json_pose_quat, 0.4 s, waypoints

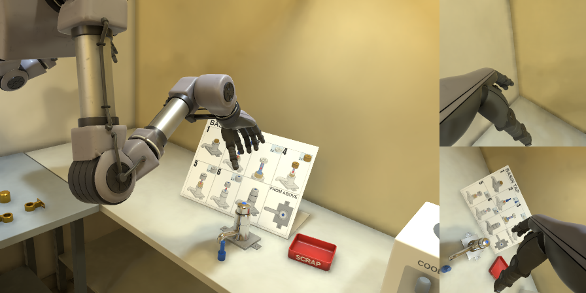R 384 -333 291, 15 -31 -94, 90 43 0, 96, tips 15 -12 123, 26 105 124, 5 106 125, -16 106 122, -40 102 103. L 536 447 426, 46 -18 -87, -52 -85 -10, 96, tips 15 12 123, 26 -105 124, 5 -106 125, -16 -106 122, -40 -102 103. Base. Camera -373 -882 671, 72 59 -36, 66 -75 8
{"right": {"position": [0.384, -0.333, 0.291], "rotation": [0.147, 0.525, 0.833, -0.091], "gripper": 0.096, "thumb": [0.015, -0.012, 0.123], "index": [0.026, 0.105, 0.124], "middle": [0.005, 0.106, 0.125], "ring": [-0.016, 0.106, 0.122], "little": [-0.040, 0.102, 0.103]}, "left": {"position": [0.536, 0.447, 0.426], "rotation": [0.021, 0.928, -0.273, 0.253], "gripper": 0.096, "thumb": [0.015, 0.012, 0.123], "index": [0.026, -0.105, 0.124], "middle": [0.005, -0.106, 0.125], "ring": [-0.016, -0.106, 0.122], "little": [-0.040, -0.102, 0.103]}, "base": [0.000, 0.000, 0.000]}

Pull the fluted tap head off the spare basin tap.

{"right": {"position": [0.384, -0.333, 0.290], "rotation": [0.144, 0.528, 0.832, -0.091]}, "left": {"position": [0.536, 0.446, 0.427]}, "base": [0.058, 0.036, 0.001]}
